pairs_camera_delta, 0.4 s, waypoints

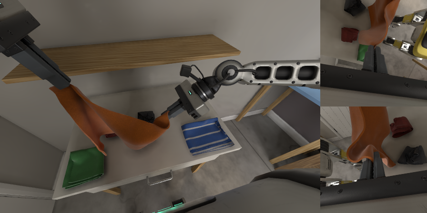R 19 31 373, -75 57 35, -24 -72 65, 3. L -190 -50 218, 25 58 77, 32 71 -63, 3. Base. Head -14 49. Camera 1344, 0 -66 -75

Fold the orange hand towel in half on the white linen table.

R: position x=+15 y=-21 z=-24 rotation rx=+0.6 ry=+5.7 rz=-5.5 grip=-3 | L: position x=-23 y=+19 z=+4 rotation rx=-1.4 ry=+1.5 rz=+1.0 grip=+1 | base forward=+0 left=+0 turn_left=+0.0
